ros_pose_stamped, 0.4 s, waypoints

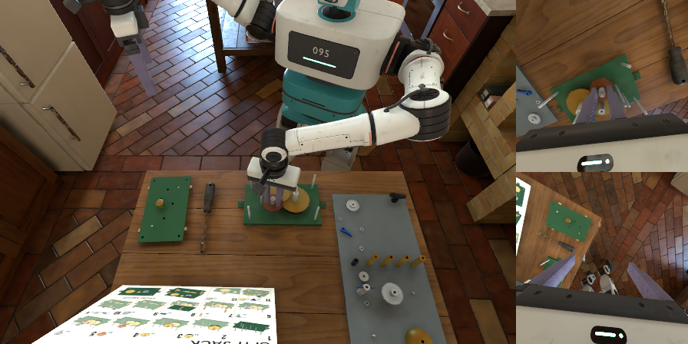R 450 -361 357, -1 0 -100, -68 -73 0, 128. L 487 32 71, 0 0 -100, 20 -98 0, 23. Base. Camera 844 210 812, -47 -30 -83, -49 87 -3
right_pose: {position: {x: 0.4499, y: -0.3609, z: 0.3570}, orientation: {x: -0.930, y: 0.367, z: 0.003, w: 0.000}}
right_gripper: {position: 0.1280}
left_pose: {position: {x: 0.4873, y: 0.0324, z: 0.0707}, orientation: {x: 0.995, y: 0.103, z: -0.002, w: 0.000}}
left_gripper: {position: 0.0226}
base: {forward: 0.0000, left: 0.0000, turn_left: 0.000}

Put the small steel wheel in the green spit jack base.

left_pose: {position: {x: 0.4922, y: 0.0531, z: 0.1425}, orientation: {x: 0.995, y: 0.103, z: -0.002, w: 0.000}}
